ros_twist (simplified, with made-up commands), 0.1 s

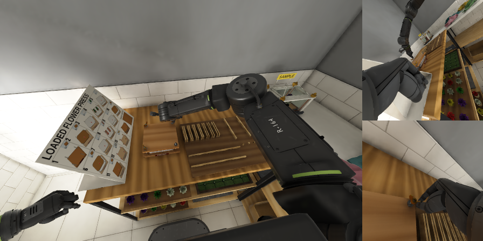R 615 -57 900, 11 -2 -99, 87 -49 10, 0, tips 13 35 104, 14 45 105, 6 38 53, -9 36 47, -18 35 43. L 266 319 907, 20 -34 -92, -46 80 -39, 0, tips 17 -37 68, 15 -40 104, 5 -37 63, -9 -34 56, -19 -33 51. Base. Head -10 46. Camera 132 -12 1397, 69 -12 -72, -17 -99 0

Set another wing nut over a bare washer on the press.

right_twist: {linear: {x: 0.000, y: 0.001, z: -0.011}, angular: {x: 0.00, y: 0.00, z: 0.00}}
right_gripper: {position: 0.000}
right_thumb: {thumb_x: 0.000, thumb_y: 0.000, thumb_z: 0.000}
right_index: {index_x: 0.000, index_y: 0.000, index_z: 0.000}
right_middle: {middle_x: 0.000, middle_y: 0.000, middle_z: 0.000}
right_ring: {ring_x: 0.000, ring_y: 0.000, ring_z: 0.000}
right_little: {little_x: 0.000, little_y: 0.000, little_z: 0.000}
left_twist: {linear: {x: 0.000, y: 0.000, z: 0.000}, angular: {x: 0.00, y: 0.00, z: 0.00}}
left_gripper: {position: 0.001}
left_thumb: {thumb_x: 0.000, thumb_y: 0.000, thumb_z: 0.000}
left_index: {index_x: 0.000, index_y: 0.000, index_z: 0.000}
left_middle: {middle_x: 0.000, middle_y: 0.000, middle_z: 0.000}
left_ring: {ring_x: 0.000, ring_y: 0.000, ring_z: 0.000}
left_little: {little_x: 0.000, little_y: 0.000, little_z: 0.000}
cmd_vel: {linear: {x: 0.000, y: 0.000}, angular: {z: 0.00}}
head: {pan: 0.00, tilt: 0.00}
